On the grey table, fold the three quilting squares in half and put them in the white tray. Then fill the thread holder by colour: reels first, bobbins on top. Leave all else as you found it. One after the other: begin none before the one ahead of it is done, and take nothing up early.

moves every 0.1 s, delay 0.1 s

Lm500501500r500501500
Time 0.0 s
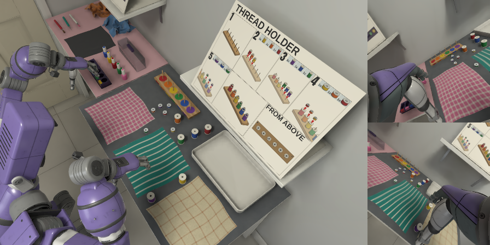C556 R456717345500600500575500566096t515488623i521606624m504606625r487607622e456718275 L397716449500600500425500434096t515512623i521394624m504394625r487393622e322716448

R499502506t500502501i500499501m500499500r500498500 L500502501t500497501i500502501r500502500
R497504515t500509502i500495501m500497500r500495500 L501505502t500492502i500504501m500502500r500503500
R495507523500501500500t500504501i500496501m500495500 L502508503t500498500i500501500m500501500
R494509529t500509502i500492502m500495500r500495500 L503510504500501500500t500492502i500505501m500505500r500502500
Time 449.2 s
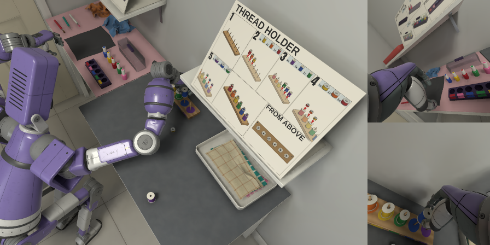C556 R502744460502600502589497545022t515527624i521565626m504563625r487558622e466729381 L351721504516594530457534417040t515481624i521426626m504426625r487426622e269723481

R500505500
R500505500
R500505500
R500504500
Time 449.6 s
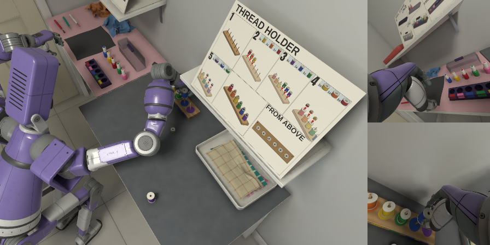C556 R502746460502600502589497546022t515527624i521565626m504563625r487558622e467730381 L351721504516594530457534417040t515481624i521426626m504426625r487426622e269723481

hold
hold
hold
R500502500
R500505500
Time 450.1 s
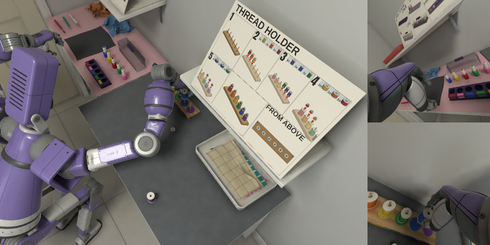C556 R502747460502600502589497545022t515527624i521565626m504563625r487558622e467730380 L351721504516594530457534417040t515481624i521426626m504426625r487426622e269723481

R500508500
R500509500
R500510500t500508498m500499500
R500511500
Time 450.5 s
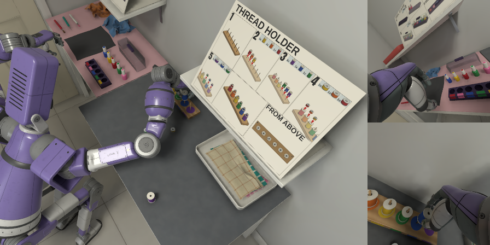C556 R502750460502600502589497545022t515527625i521565626m504563625r487558622e467732379 L351721504516594530457534417040t515481624i521426626m504426625r487426622e269723481

R500511500
R500511500
R500510500
R500509500
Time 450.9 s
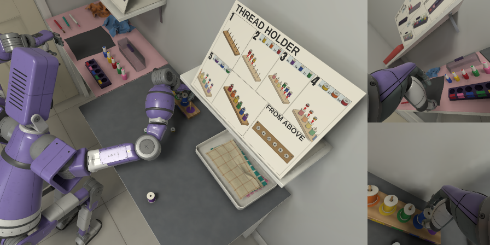C556 R502754460502600502589497545022t515527624i521565626m504563625r487558622e468734378 L351721504516594530457534417040t515481624i521426626m504426625r487426622e269723481

R500507500
R500505500
R500504500
hold
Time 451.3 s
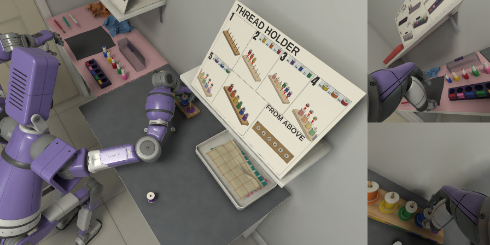C556 R502757460502600502589497545022t515527624i521565626m504563625r487558622e468735378 L351721504516594530457534417040t515481624i521426626m504426625r487426622e269723481

R500501500
R500501500
hold
hold
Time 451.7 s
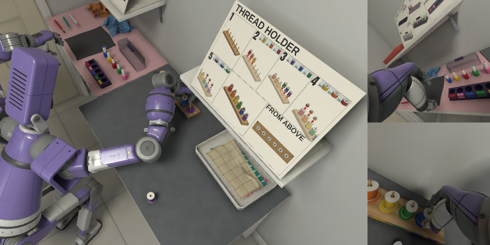C556 R502758460502600502589497545022t515527624i521565626m504563625r487558622e468736377 L351721504516594530457534417040t515481624i521426626m504426625r487426622e269723481

hold
Rt501504499i500497499m500499500
Rt500499500i500499500m500499500
Ri500501500m500501500r500501500
Rt500499500i500502500m500502500r500502500
Rt500498500i500503500m500503500r500503500
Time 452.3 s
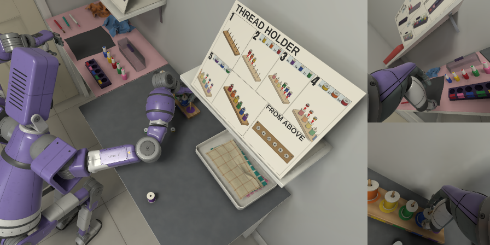C556 R502758460502600502589497545024t515525624i522566626m504563625r487558622e468736377 L351721504516594530457534417040t515481624i521426626m504426625r487426622e269723481

Rt500497500i500503500m500504500r500504500
Rt500493500i500508500m500510500r500512500
Rm500509500
Rr500510500
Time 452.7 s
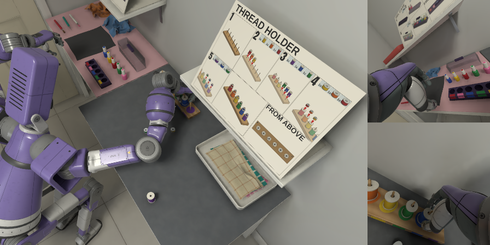C556 R502758460502600502589497545033t514522624i522570626m504569625r487564622e468736377 L351721504516594530457534417040t515481624i521426626m504426625r487426622e269723481

Ri499502500r500507500
Rt501500500
hold
R500499500t500499500m500501500
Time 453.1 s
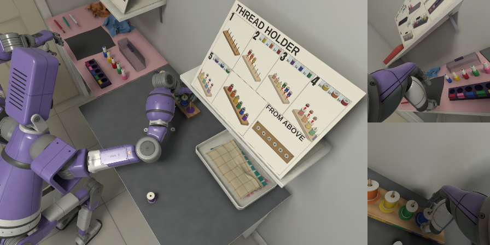C556 R502758460502600502589497545042t515518624i521575626m504575625r487576622e468736377 L351721504516594530457534417040t515481624i521426626m504426625r487426622e269723481

R500497500t500499500
R500495500
R500493500
R500490500
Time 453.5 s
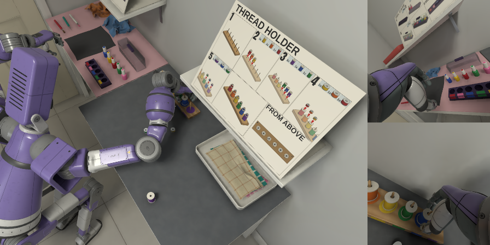C556 R502757460502600502589497545043t515517624i521576626m504576625r487576622e468735378 L351721504516594530457534417040t515481624i521426626m504426625r487426622e269723481

R500487500
R500485499
R499484498
R499484499
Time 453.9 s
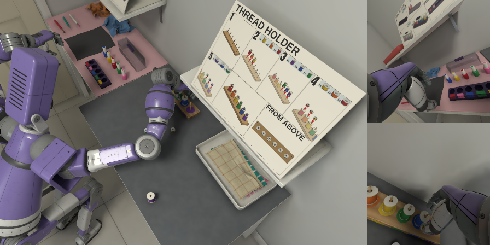C556 R502752460502600502589497546043t515517624i521576626m504576625r487576622e467733379 L351721504516594530457534417040t515481624i521426626m504426625r487426622e269723481

R499486499
R500491499
hold
hold
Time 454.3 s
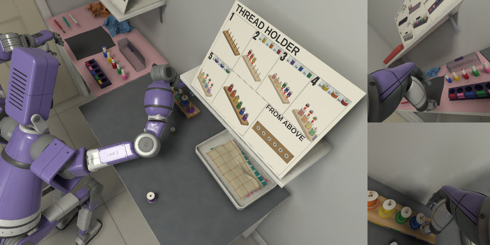C556 R502746459502600502589497546043t515517624i521576626m504576625r487576622e467731380 L351721504516594530457534417040t515481624i521426626m504426625r487426622e269723481

hold
R497500495
R494499488
R492498481
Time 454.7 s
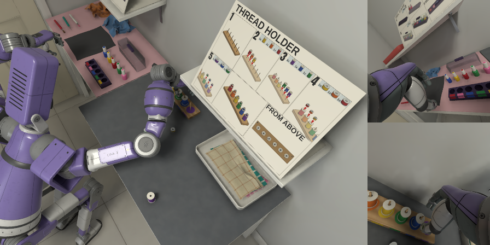C556 R502746459502600502589497546043t515517624i521576626m504576625r487576622e467731379 L351721504516594530457534417040t515481624i521426626m504426625r487426622e269723481

R491498476
R490498474
R489499472
R490499471
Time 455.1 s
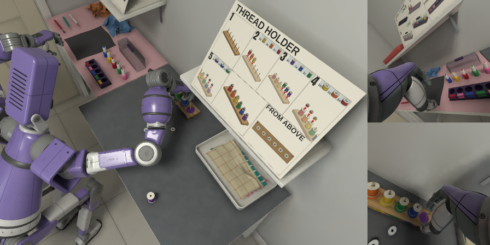C556 R498746449503600502589497545043t515517624i521576626m504576625r487576622e469732370 L351721504516594530457534417040t515481624i521426626m504426625r487426622e269723481

R491500470500501501500
R492500470500502501500
R491500468500503500500
R492500465499504500500
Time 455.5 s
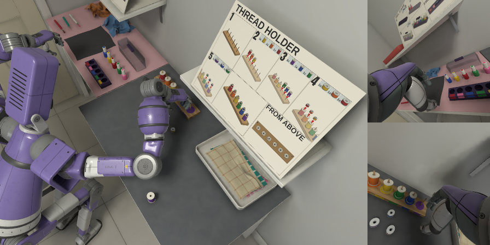C556 R494745437502600502590497544043t515517624i521576626m504576625r487576622e469733358 L351721504516594530457534417040t515481624i521426626m504426625r487426622e269723481

R492500464499504500500
R492500463499505500500
R492500463500505500500
R492499461500505500500
